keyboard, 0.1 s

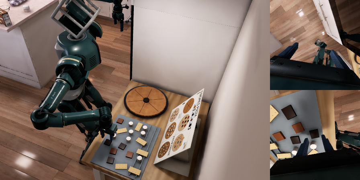R -125 1114 750, 0 100 1, -92 -1 38, 44. L -102 912 1639, 1 100 0, 45 0 -89, 110. Base. Camera 1176, 2 70 71, 100 -3 0

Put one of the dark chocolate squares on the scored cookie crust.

R> a1 f1
